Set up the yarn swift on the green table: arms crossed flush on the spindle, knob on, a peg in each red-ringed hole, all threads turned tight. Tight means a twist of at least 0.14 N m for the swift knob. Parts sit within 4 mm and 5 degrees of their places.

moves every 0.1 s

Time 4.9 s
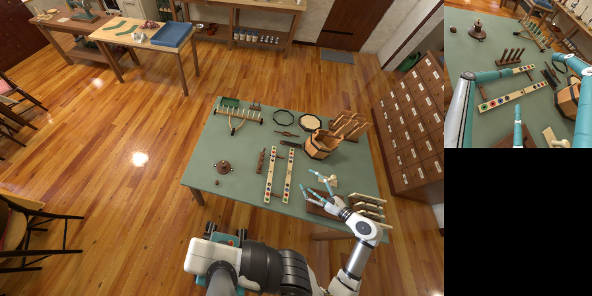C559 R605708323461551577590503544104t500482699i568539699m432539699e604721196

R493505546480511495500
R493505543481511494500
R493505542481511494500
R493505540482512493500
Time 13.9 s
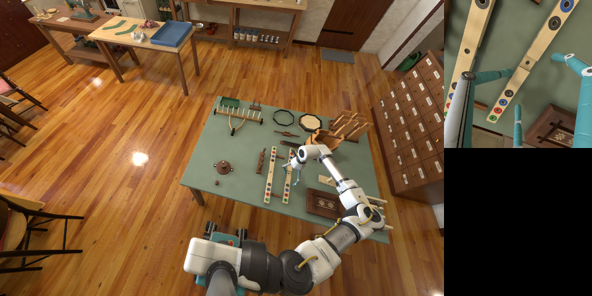C559 R610762356500600500595500469104t500482699i568539699m432539699e631670272

R500531499
R499524499501500499500
R499515499
R498509499
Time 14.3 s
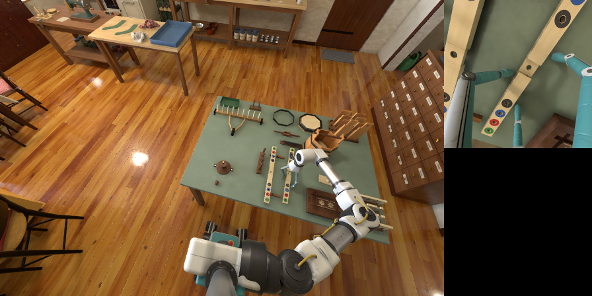C559 R610771356500600501595500468104t500482699i568539699m432539699e630674272

R499504499
hold
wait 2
Rt500505501i493496501m507496501
Rt500512497i490494501m510494501
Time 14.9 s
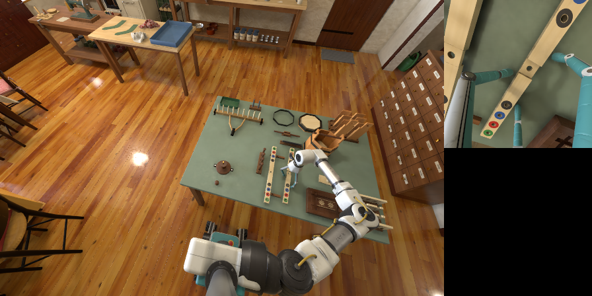C559 R610772356500600501595500468101t500483699i567539700m433539700e630674272

Rt500512496
Rt500513495i493496500m507496500
Rt500511496i495497499m506497499
Rt500511497i494496500m507496500
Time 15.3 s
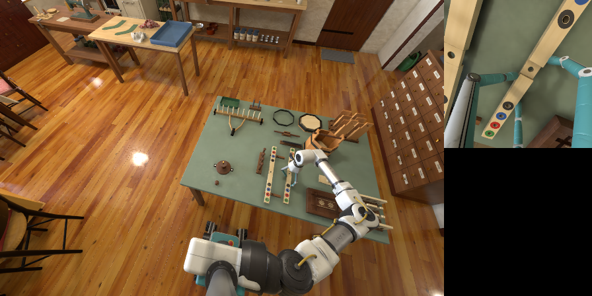C559 R610772356500600501595500468080t500495696i558534700m442535700e630674272

Rt500511496i493494500m508493500
Ri492490501m509489501
Ri491488501m508486501
Ri492486501m507485501
Ri493486500
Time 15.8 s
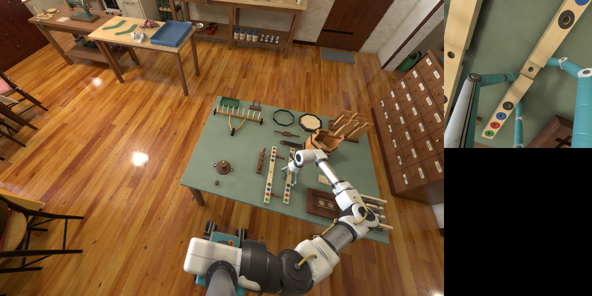C559 R611772356501600501595500468075t500495696i554533700m446533700e630674272

hold
hold
R498494499
R499488499
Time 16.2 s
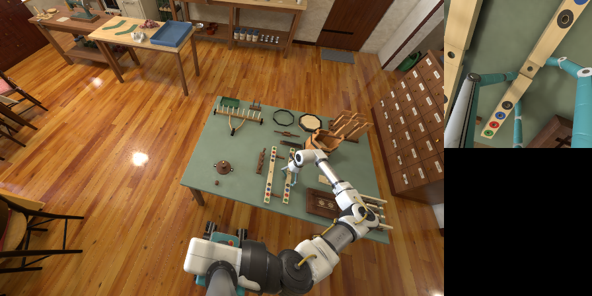C559 R610772356501600501595500468075t500494697i554532700m446532700e630674272

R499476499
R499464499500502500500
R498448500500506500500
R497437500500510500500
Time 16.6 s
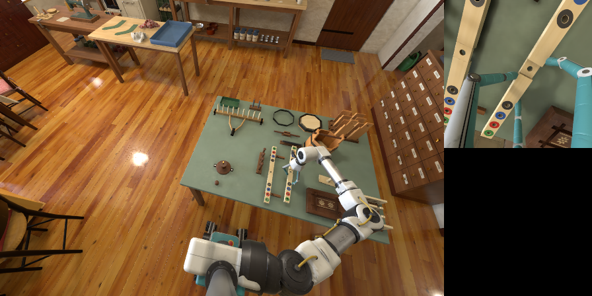C559 R610764356500600501594500467075t500494697i554532700m446532700e632671271

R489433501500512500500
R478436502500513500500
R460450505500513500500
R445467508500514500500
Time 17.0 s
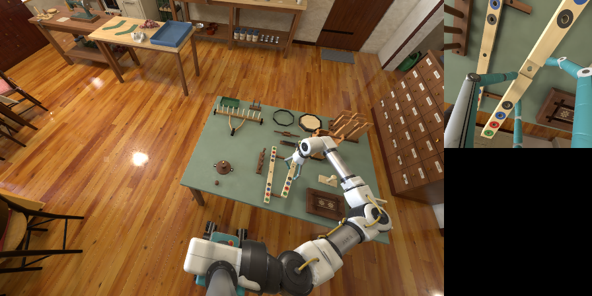C559 R605741358500600501588500453073t500494697i553531700m447531701e632664272

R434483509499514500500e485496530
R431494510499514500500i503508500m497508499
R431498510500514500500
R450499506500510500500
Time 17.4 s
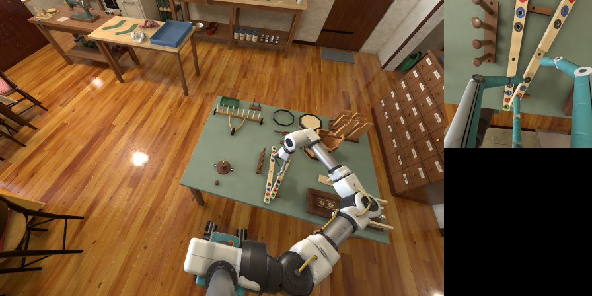C559 R582736361501600500579500439069t500506692i551528700m449528700e626663283

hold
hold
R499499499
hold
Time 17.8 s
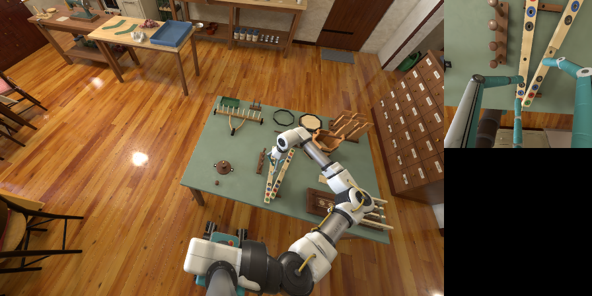C559 R576736361501600500576500435072t500506692i552530700m448530700e624663286

R499499499t500502501i506504499m494503500
Rt500488505i511506499m490506499
hold
Rt500489504i507504500m493504500
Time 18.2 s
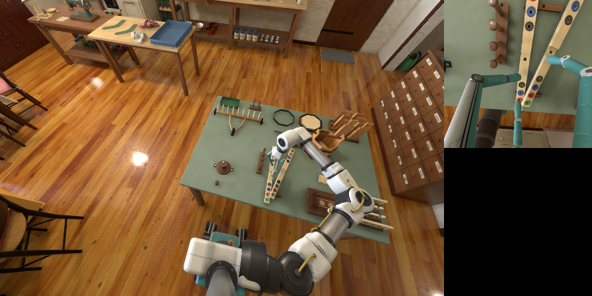C559 R576736361500600500576500435083t500497696i561535699m439535699e624663286

Rt500490502i505503500m495503500
Rt500490502i504503500
Rt500491501i504502500m496502500
Rt500494501
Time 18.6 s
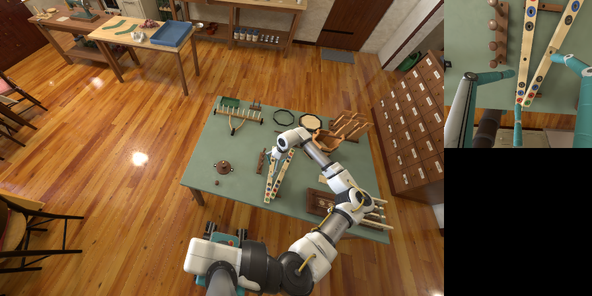C559 R576736361500600500576500435099t500486699i566538699m434538699e624663286

hold
hold
R502488499
R508480499
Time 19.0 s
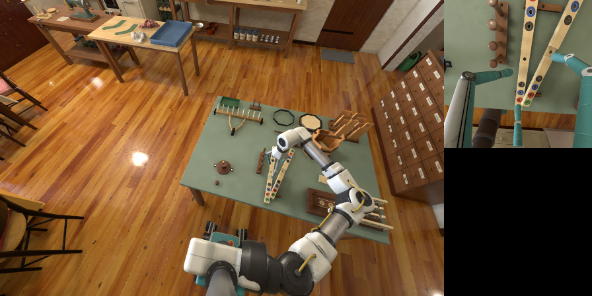C559 R577735361500600500576500435103t500483699i568539699m432539699e624663286

R527484497501497503500
R546499495502494507500
R556521494504491511500
R553536495505490513500
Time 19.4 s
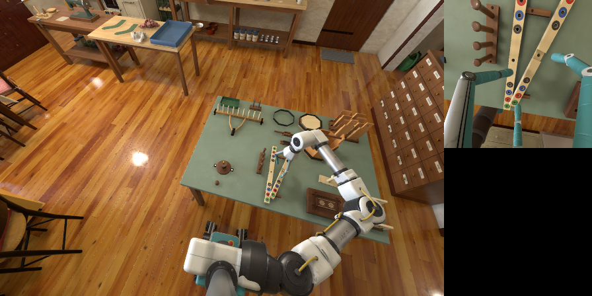C559 R591736360492600503580508441103t500483699i568539699m432539699e630663278

R538544496505491512500
R523543497504493509500
R509534498503496505500
R502524499
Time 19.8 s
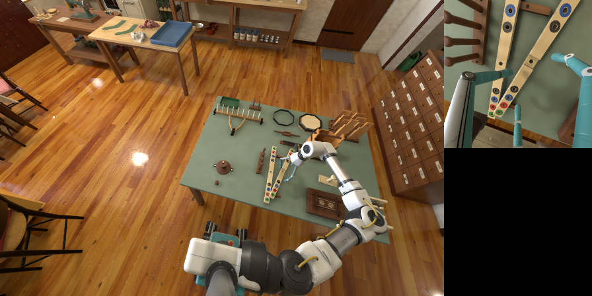C559 R598750360481598506583519448103t500483699i568539699m432539699e632670269

R498513499
R498506499500500500500
hold
hold
hold
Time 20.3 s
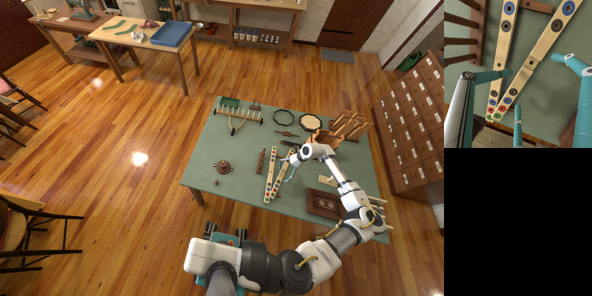C559 R598753360480598506583520448103t500483699i568539699m432539699e632671269

R499505499
R499513500
R499525499
R499532499
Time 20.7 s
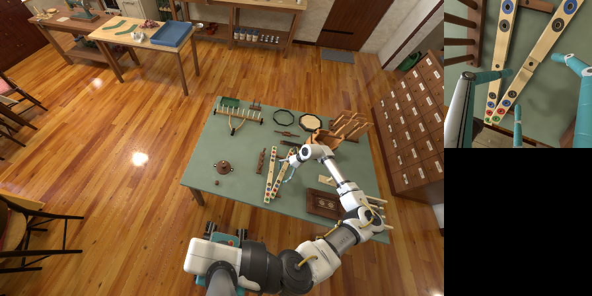C559 R598757360480598506583520448103t500483699i568539699m432539699e632673270

R499531499
R499523499
R499514499
R498508499
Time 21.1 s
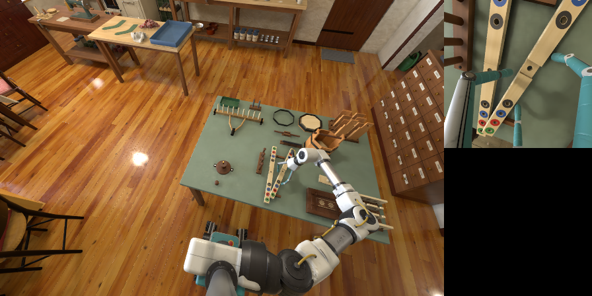C559 R598765360480598506583520448103t500483699i568539699m432539699e630676270

hold
hold
R499499499
R499499499
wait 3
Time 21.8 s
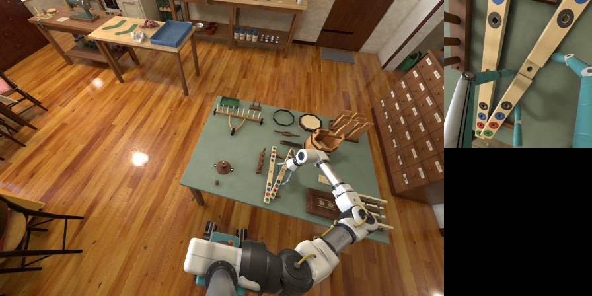C559 R598767360481598506583520448103t500483699i568539699m432539699e630677270

Rt500506501i492496501m508496501
Rt500512496i490495501m510494501
Rt500513496i491495501m510495501
Rt500513495i493496500m507496500
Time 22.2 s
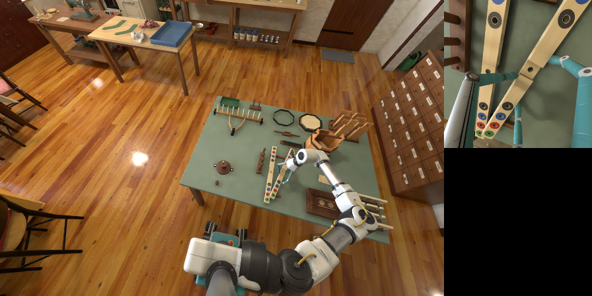C559 R598767360481598506583520448082t500494696i559534700m441535700e630677270

Rt500510498i495497500m506496500
Rt500510497i494496500m507494500
Rt500511496i494493500m507491500
Rt500510496i494491500m508488501
Ri494488500m507485500
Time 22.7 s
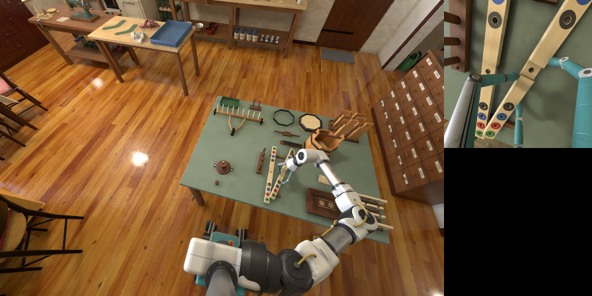C559 R598767360481598506583520448077t500497696i556534700m444535700e630677270

Ri493486500
Ri493485500m507485500
hold
hold
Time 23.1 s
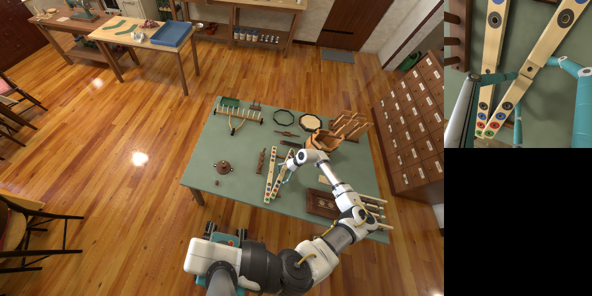C559 R598767360480598506583520448076t500494697i555531700m444532700e630677270

R499494499
R499487499
R499475499
R498463499
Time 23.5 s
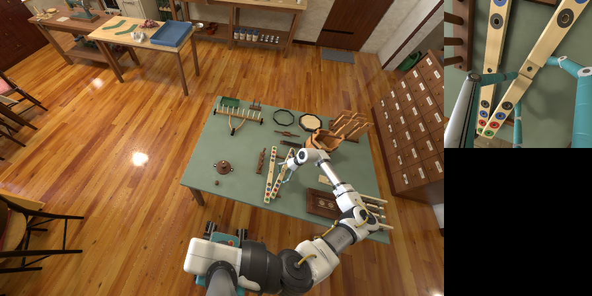C559 R598765360480598506583520448076t500494697i555531700m445532700e631676270

R498448499500503499500
R497437500499506498500e505475501
R487433501498509498500e503473505
R475436503497510498500
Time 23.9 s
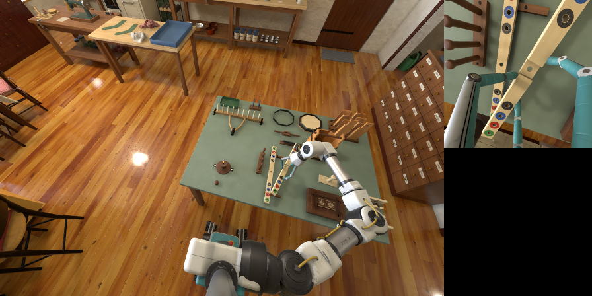C559 R597748360482598506581519445076t500494697i555531700m445532700e632668270

R457452505497511497500
R442468508497512497500
R432484508497512497500
R428492509497512498500
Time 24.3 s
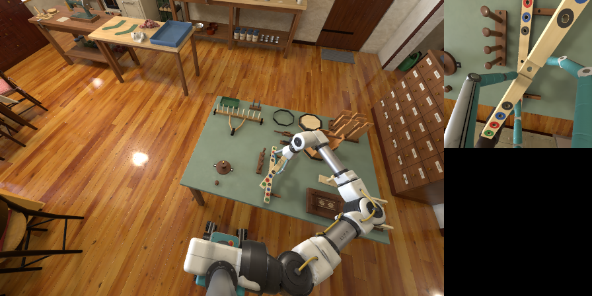C559 R583733362485599505573514434076t500494697i555531700m445532700e629664279

R428497509497512497500
R427498509498512497500
R427499509498512497500
R427499509498512498500
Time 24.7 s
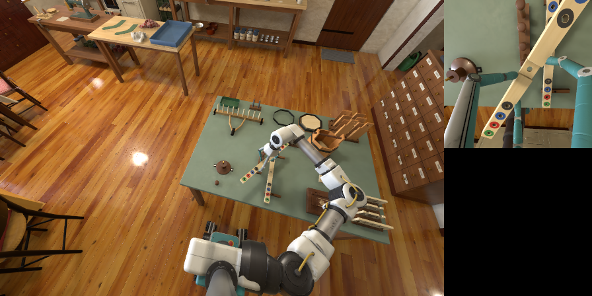C559 R557732366490599503562509422076t500494697i555531700m445532700e618665293

R427499509498512498500
R427498509498512497500e454499541
R427498508499512497500e451496540
R427498509499512497500
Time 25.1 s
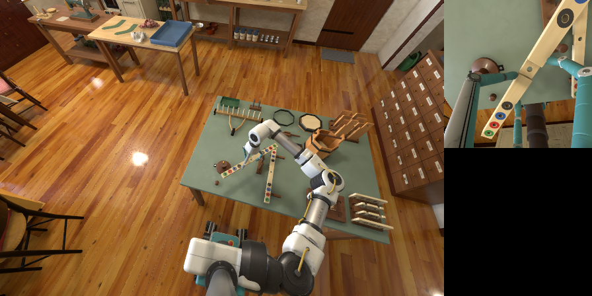C559 R533733369493600502551505414076t500494697i555531700m444532700e603664307

R428498509499512497500
R428499509499512497500
R428501509499512497500
R430506508500511497500
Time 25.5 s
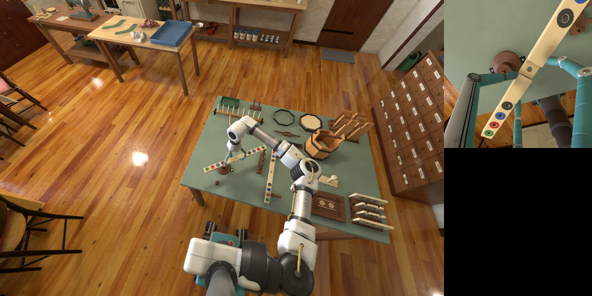C559 R512732371497600501540502408076t500494697i555531700m444532700e583663319

R442515506500510498500
R456523504500508498500
R475525502500506499500
R488522501500504499500
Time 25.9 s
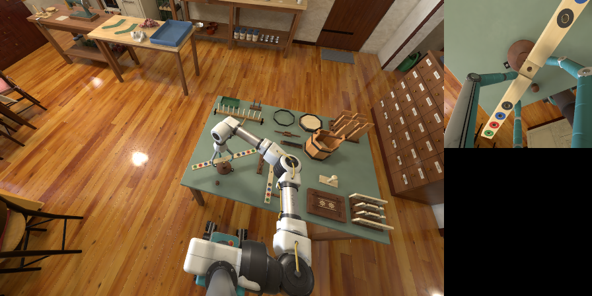C559 R494738374500600500529500404076t500493697i555531700m444531700e568666324

R496516500
R498510499
R499504499
hold
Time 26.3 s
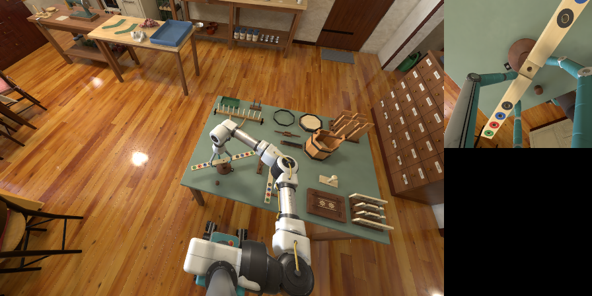C559 R492744374500600500527500404076t500494697i555531700m444531700e566668323

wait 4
R499499499
hold
hold
R500500499499501499500
R500502500498502499500
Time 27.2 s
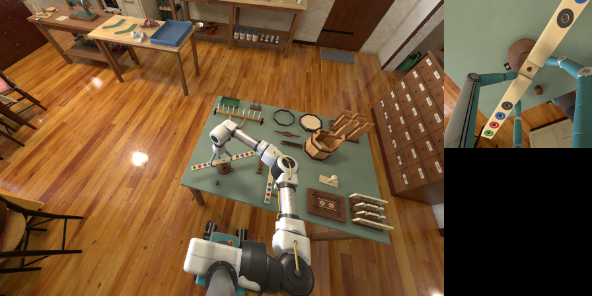C559 R492744374500600500527500404076t500494697i555531700m444531700e566668323

R500504500497502499500
R499505500
R499505499
R499504499500500500500
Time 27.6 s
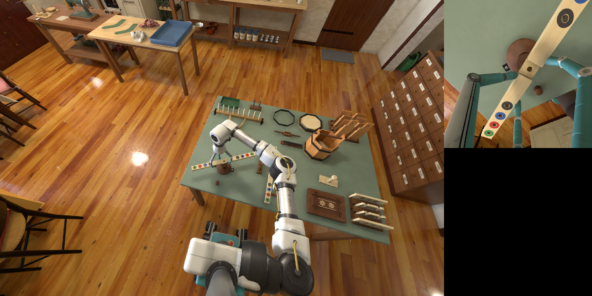C559 R493746374501600497525497403076t500493697i555531700m444531700e565669324

R499504499
R499504499
R499505499
R499505499
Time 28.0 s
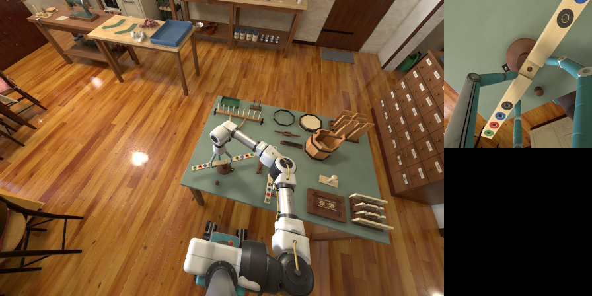C559 R493748374501600497525497403076t500493697i555531700m444531700e565670323

R499506499
R499506499
R499506499
R499506499
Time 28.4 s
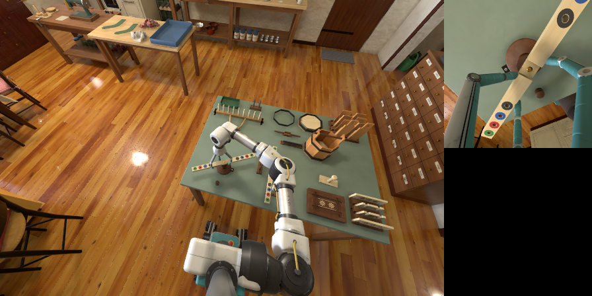C559 R493750374501600497525497403076t500493697i555531700m444531700e565671323

R499507499
R499506499
R499506499
R499505499
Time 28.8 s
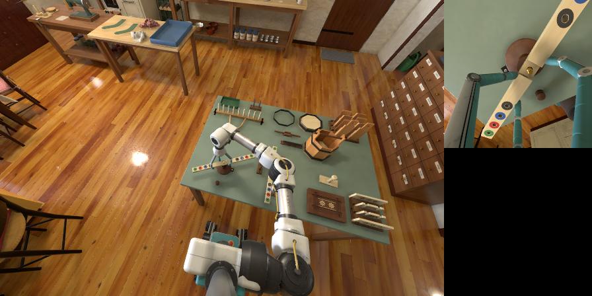C559 R493753374501600497525497403076t500493698i555531700m444531700e564673323

R499505499
R499504499
hold
hold
